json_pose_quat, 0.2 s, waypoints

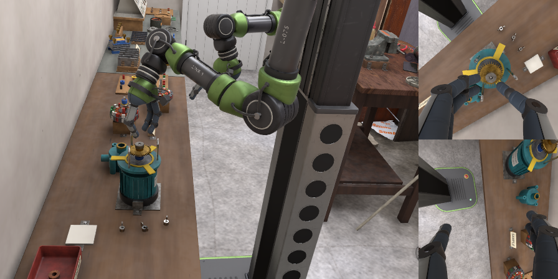R 152 -162 1040, 28 11 -95, 96 -4 28, 126, tips 0 -75 146, 12 74 147, -12 74 147. L 381 15 1031, 2 1 -100, 70 71 2, 28, tips 0 23 146, 12 -21 146, -12 -22 147. Base. Camera 388 1026 1607, -17 -85 -51, -99 14 9
{"right": {"position": [0.152, -0.162, 1.040], "rotation": [0.060, 0.708, 0.689, 0.142], "gripper": 0.126, "thumb": [0.000, -0.075, 0.146], "index": [0.012, 0.074, 0.147], "middle": [-0.012, 0.074, 0.147]}, "left": {"position": [0.381, 0.015, 1.031], "rotation": [0.005, 0.380, 0.925, 0.009], "gripper": 0.028, "thumb": [0.000, 0.023, 0.146], "index": [0.012, -0.021, 0.146], "middle": [-0.012, -0.022, 0.147]}, "base": [0.000, 0.000, 0.000]}

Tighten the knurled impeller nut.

{"left": {"position": [0.387, 0.019, 1.026], "rotation": [-0.002, 0.335, 0.942, 0.003], "index": [0.012, -0.022, 0.147], "middle": [-0.012, -0.021, 0.147]}}
